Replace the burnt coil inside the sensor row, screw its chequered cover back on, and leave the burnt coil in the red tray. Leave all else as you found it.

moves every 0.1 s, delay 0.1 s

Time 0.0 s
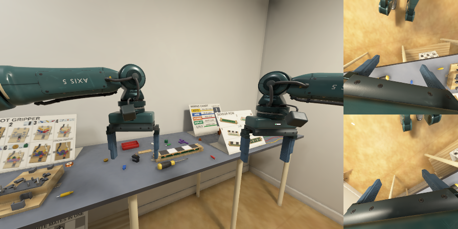C511 R568548330500600500400500496110e611506270 L473545326500600500400500496110e415503281 E499510

hold
R500498500 L500498500
R500494500e500494500 L500494500e500494500
R500487500e500487500 L500487500e500486500
R500481500e500481500 L500481500e500481500
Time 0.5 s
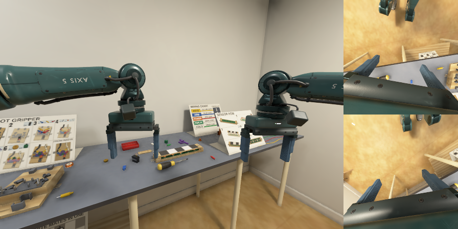C511 R568547329500600500400500496110e611507270 L473544326500600500400500496110e415504281 E499510

R500477500e499478500 L500476500e501479500
R500474500e498477500 L500474500e502478500
R500476500e499478500 L500476500e501478500
R500478500e500479500 L500479500e500479500
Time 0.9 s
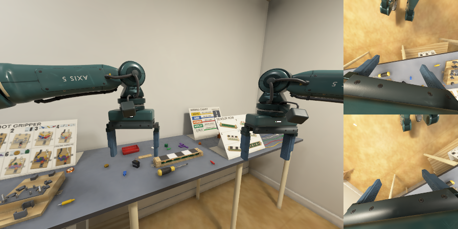C511 R568546330500600500400500496110e611506270 L473543326500600500400500496110e415503281 E499510

R500480500e500479500 L500480500e500479500
R500480500e500479500 L500479500e500479500
R500479500e500479500 L500479500e500479500
R500480500e501480500 L500481500e500480500
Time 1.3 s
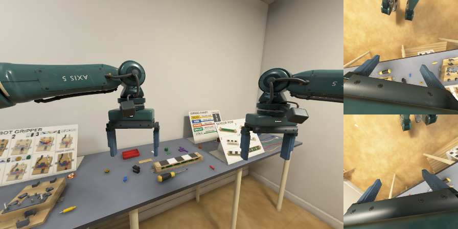C511 R568546330500600500400500496110e611506270 L473542326500600500400500496110e415503281 E499510

R500480500e500480500 L500481500e500480500
R500481500e500480500 L500480500e500480500
R500479500e500480500 L500479500e500480500
R500481500e501480500 L500481500e500480500
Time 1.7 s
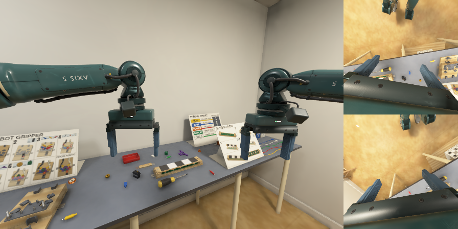C511 R568546330500600500400500496110e611507270 L473543326500600500400500496110e415504281 E499510

R500480500e500479500 L500480500e500479500
R500480500e500479500 L500479500e500479500
R500481500e501480500 L500481500e499480500
R500487500e502483500 L500488500e498483501
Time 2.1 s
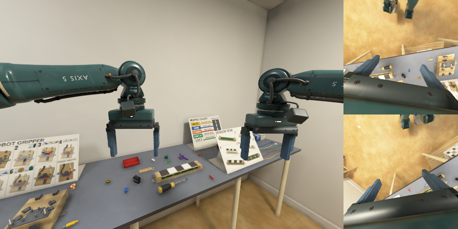C511 R568546330500600500400500496110e611506270 L474543326500600500400500496110e415503281 E499510

L500495500
R500499500
hold
hold
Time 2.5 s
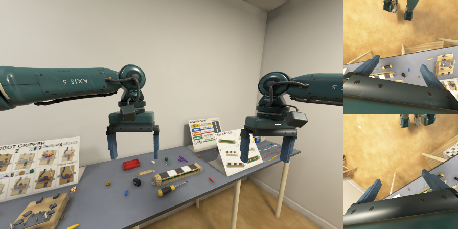C511 R568548329500600500400500496110e611506270 L473545326500600500400500496110e415503281 E499510

hold
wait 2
R502499500500501500500
R505499499501502500500
R509498498502502500500
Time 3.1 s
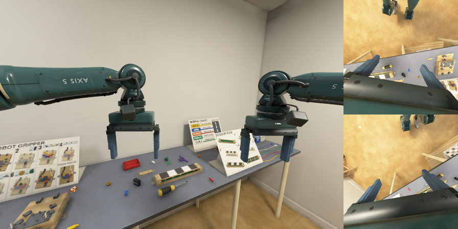C511 R568547329500600500400500496110e611506269 L473544326500600500400500496110e415503281 E499510

R511497496502503499500e505498490
R514496495502505499500e505497488
R516496495502505500500e507498486
R519497494503506500500e508500484
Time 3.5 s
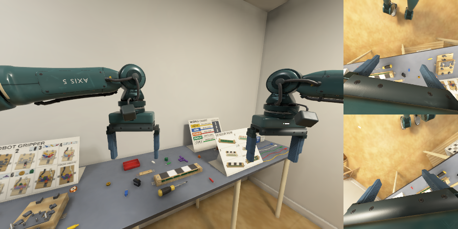C511 R574546328501600503400500502110e615506264 L474545326500600500400500496110e415503281 E499510

R521497492503507500500e509501481
R522497490503507500500e510503479
R523497489503508501500e511504478
R524499488504508501500e512506477
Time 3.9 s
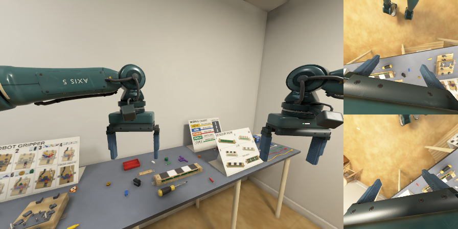C511 R583545325500600508401499512110e619507256 L473544326500600500400500496110e415503281 E499510

R524501488504508502500e513508476
R523503487503508503500e512510476
R522505486503508503500e512513476
R520507486504508504500e513516476
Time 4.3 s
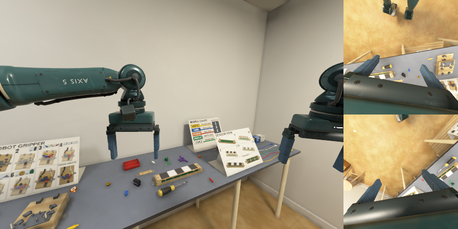C511 R593546320498599513403494524110e625512245 L473545326500600500400500496110e415504281 E499510

R517509486504507505500e513518477
R513512487503507506500e513521479
R509514489503506506500e512524483
R505516490503504507500e511526485
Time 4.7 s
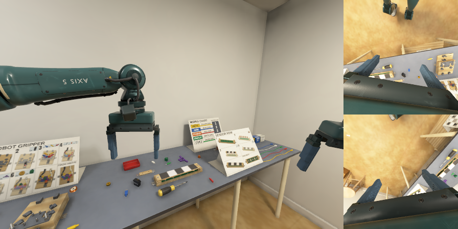C511 R600551314491598519407485533110e631521236 L473545326500600500400500496110e415503281 E499510

R500517492503502507500e510527488
R495517495503501507500e509528493
R490518497502500508500e509530497
R486517499502499508500e508531502
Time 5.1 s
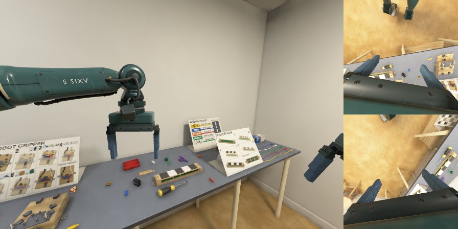C511 R600557312483596524410475535110e634530233 L473544326500600500400500496110e415503281 E499510

R483516501502498508500e506529506
R480515503501496508500e505528510
R478513505500495508500e504527516
R477511507499494508500e502525520
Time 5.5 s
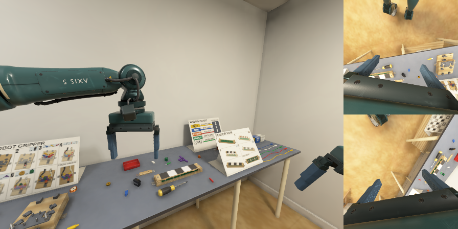C511 R592564312469592525413462531110e637546237 L473545326500600500400500496110e415504281 E499510

R476509508498493507500e500523524
R476507508497492506500e498518527 Le500499500
R475505509497492505500e497512529
R473503509497491503500e496508532
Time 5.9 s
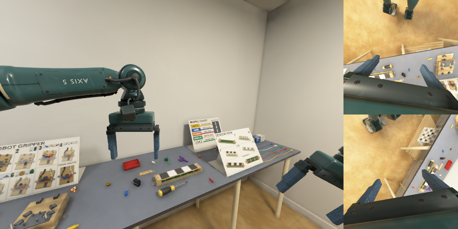C511 R582568315458589518414455524110e636554248 L474545326500600500400500496110e415503281 E499510

R472503509496490501500e494502532 Le500500500
R474501508497491499500e493498531
R475499506498491498500e492494530
R477498505498491496500e491490527 Le500500500
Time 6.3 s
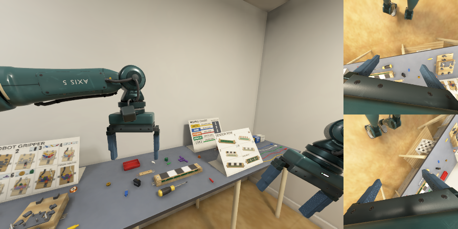C511 R571569318456589509412455515110e634555258 L473545326500600500400500496110e415504281 E499510

R479497505498492494500e489486526
R481496504498493493500e489484524
R484496503498494492500e489479520
R487495503499494492500e489478517
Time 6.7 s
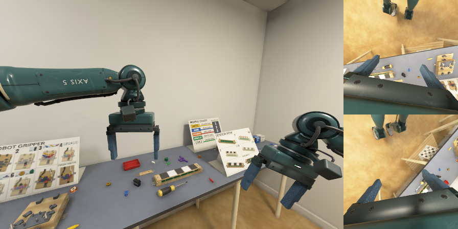C511 R561567320464593500407464504110e628547271 L473545326500600500400500496110e415504281 E499510

R489495503500495491500e488478516
R491495503500496491500e488479514
R494495502500497491500e488477511
R496494502500498491500e489477508
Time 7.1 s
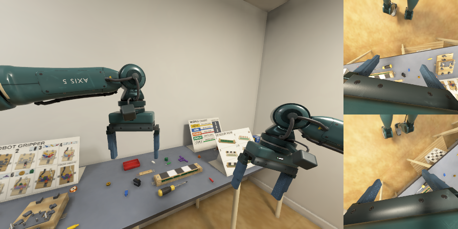C511 R557565321477597498403477498110e623537277 L474544326500600500400500496110e415503281 E499510

R498494501501498491500e490480506
R499495501501499491500e491483505
R500495502501500492500e491482503
R501495502501500493500e492483502
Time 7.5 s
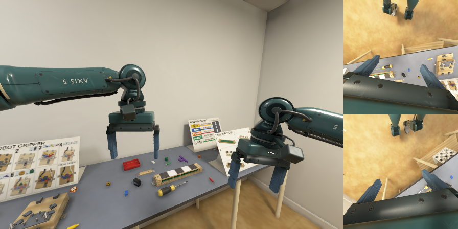C511 R556563321488599498401488496110e620531279 L473545326500600500400500496110e415503281 E499510

R501495501501500495500e494488501
R501496501500500495500e495489500
R501497501500500496500e495491500
R501497501501500497500e497494500
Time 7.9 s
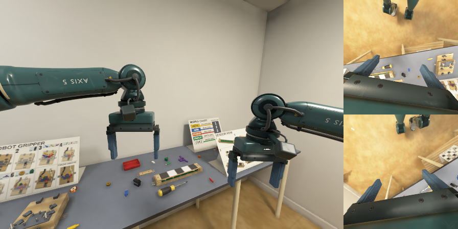C511 R557561322497600499400497496110e617525279 L473545326500600500400500496110e415503281 E499510

Re499496499
hold
hold
hold
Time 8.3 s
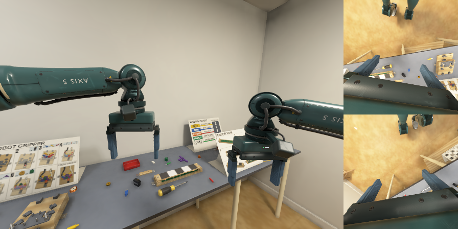C511 R557561322500600500400500496110e616523279 L474545326500600500400500496110e415503281 E499510

B502499501
B508496504
B516491508
B523487512
B530483516
